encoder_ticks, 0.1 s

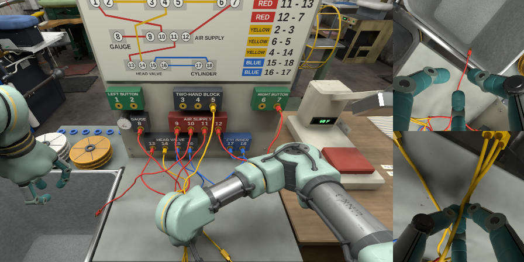R joints 72 6 -103 120 92 -115 69, 349 32 933, 24 -2 -97, 7 100 0, 0, tips 0 -4 148, 7 4 149, -8 6 148. L joints 88 70 -77 130 138 -131 -3, 373 359 1128, 5 13 -99, 34 93 14, 26, tips 0 21 146, 18 -10 146, -18 -11 146. Torso joints 490. Base. Head 0 40. Camera 111 3 1534, 76 0 -65, 0 -100 0
2864,2117,873,3410,3097,742,2830,0,0,-4,148,7,4,149,-8,6,148,3050,2841,1173,3522,3616,556,2012,26,0,21,146,18,-10,146,-18,-11,146,490,0,0,2048,2049,2506

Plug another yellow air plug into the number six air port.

2883,2116,881,3421,3127,743,2836,0,0,-1,147,1,1,147,-1,1,147,3050,2841,1173,3522,3616,556,2012,26,0,21,146,18,-11,146,-18,-11,146,490,0,0,2048,2049,2506
